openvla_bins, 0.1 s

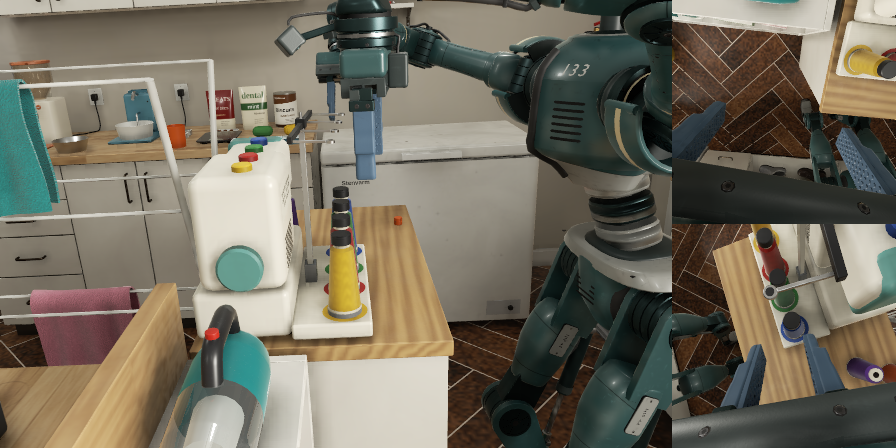R 17 -219 1147, -1 99 -16, -99 1 12, 38. L 40 -80 675, 6 94 33, 14 -34 93, 110. Base. Camera 480, -5 -94 -33

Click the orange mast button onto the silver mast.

136 137 143 127 129 128 89 128 128 128 128 128 128 255 128 128 128
